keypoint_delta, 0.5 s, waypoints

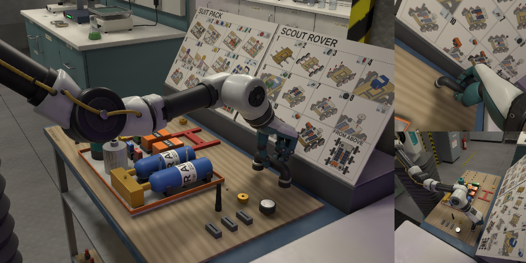R 178 483 886, 1 100 0, 84 0 54, 18, tips 15 31 124, 24 64 125, 6 64 125, -10 40 60, -21 39 54. Base. Camera 535, 0 42 91, 100 0 0

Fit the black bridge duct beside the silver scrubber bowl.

R417447510510500510487500495t503527490i498486495m500486494r499502496l500501498 B500500500
